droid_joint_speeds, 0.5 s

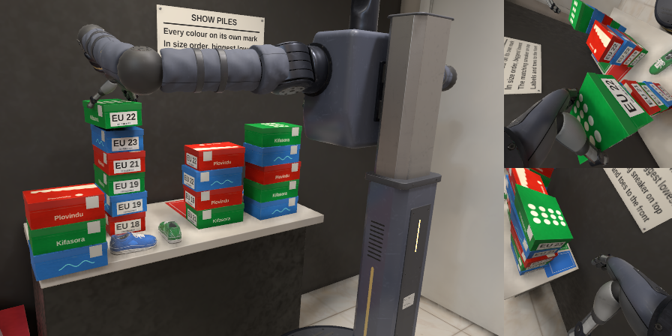R joints 75 82 -64 136 77 -67 22, 424 -267 365, 6 -11 -99, 85 53 0, 96, tips 15 -25 116, 21 118 116, 4 120 117, -12 119 113, -27 112 96. L joints 69 81 -55 84 113 -70 -95, 550 487 391, 54 16 -82, -14 98 10, 96, tips 17 16 121, 21 -111 120, 4 -108 124, -12 -108 122, -28 -103 103. Torso joints 655. Base. Camera -664 855 508, 78 -57 -23, -58 -81 4

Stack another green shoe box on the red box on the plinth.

[0.00, -0.01, 0.00, 0.00, 0.00, -0.01, 0.00, 0.00, 0.000, 0.000, 0.000, 0.000, 0.000, 0.000, 0.000, 0.000, 0.000, 0.000, 0.000, 0.000, 0.000, 0.000, 0.000, -0.04, 0.76, -0.22, 0.56, 0.02, 0.50, 0.51, 0.00, -0.005, 0.002, -0.001, 0.000, 0.000, 0.000, 0.002, 0.001, 0.002, 0.000, 0.003, 0.001, 0.000, 0.000, 0.000, -0.002, 0.000, 0.000, 0.000]
